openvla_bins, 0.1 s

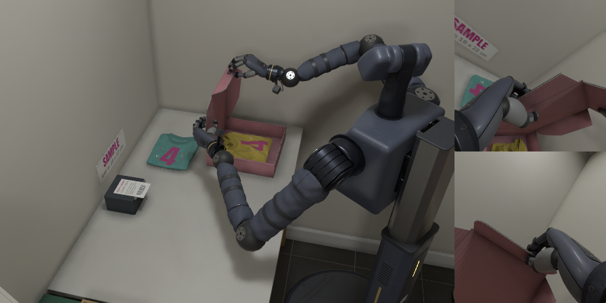R 18 -299 1806, -83 23 50, -48 -75 -45, 0, tips 15 41 124, 21 54 125, 4 55 125, -13 55 121, -28 54 109. L -69 -115 1798, 23 -62 75, 97 15 -18, 25, tips 15 -27 124, 21 -66 125, 4 -66 125, -12 -67 121, -27 -69 109. Base. Camera 1264, 0 -77 -63

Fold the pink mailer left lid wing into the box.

128 128 128 128 128 128 0 128 128 128 128 128 128 128 128 128 128 128 128 128 128 128 127 127 121 128 128 128 65 128 128 128 128 128 128 128 128 128 128 128 128 128 128 128 128 128 128
